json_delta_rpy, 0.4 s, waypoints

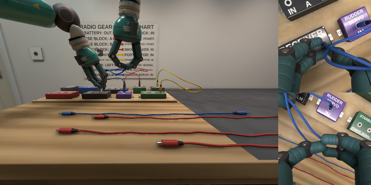R 534 48 136, 22 12 -97, 52 -85 1, 0, tips 0 -7 130, 12 3 131, -12 3 131. L 593 161 73, 31 -27 -91, -48 -87 10, 0, tips 0 8 145, 12 -12 147, -12 -3 144. Base. Head 0 13. Camera 191 0 125, 98 0 -22, 0 -100 0

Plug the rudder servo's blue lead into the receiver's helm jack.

{"right": {"position": {"x": 0.0, "y": 0.0, "z": 0.1}, "thumb": {"thumb_x": 0.0, "thumb_y": 4.9, "thumb_z": -3.1}, "index": {"index_x": 0.0, "index_y": -3.8, "index_z": -2.2}, "middle": {"middle_x": 0.0, "middle_y": -3.5, "middle_z": -2.0}}, "left": {"position": {"x": -0.7, "y": 0.1, "z": -8.3}, "rotation": {"roll": 0.0, "pitch": -0.1, "yaw": 0.0}, "thumb": {"thumb_x": 0.0, "thumb_y": -8.3, "thumb_z": -3.9}, "index": {"index_x": 0.0, "index_y": 12.0, "index_z": -5.0}, "middle": {"middle_x": 0.0, "middle_y": 1.5, "middle_z": -0.7}}}
